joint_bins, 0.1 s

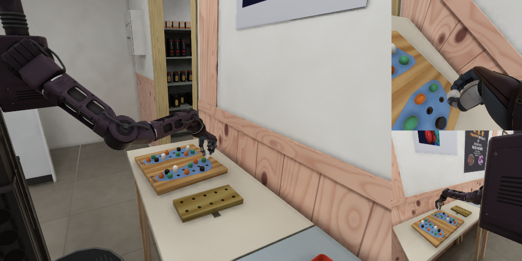R joints 36 28 -26 69 30 -58 13, 612 -252 86, 0 0 -100, 100 0 0, 14, tips 13 25 104, 20 51 105, 6 53 105, -8 36 47, -18 35 42. Torso joints 788. Camera 100 -945 491, 52 79 -33, 83 -55 -2

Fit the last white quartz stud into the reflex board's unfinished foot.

128 127 128 125 128 131 127 0 129 132 125 127 126 126 128 126 126 128 128 128 128 128 128 128
